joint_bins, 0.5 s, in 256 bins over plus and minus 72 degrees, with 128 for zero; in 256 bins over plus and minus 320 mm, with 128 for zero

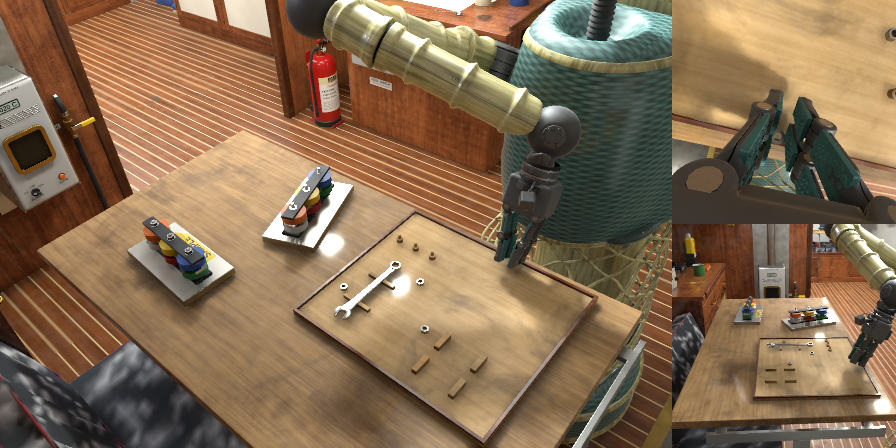R joints 122 13 82 134 -89 -77 -67, 443 135 896, 38 5 -92, 13 -99 0, 14. Torso joints 455. Camera 1128 587 1653, -43 -63 -64, -78 62 -9

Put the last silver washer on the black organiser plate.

138 144 133 130 141 117 127 27 128
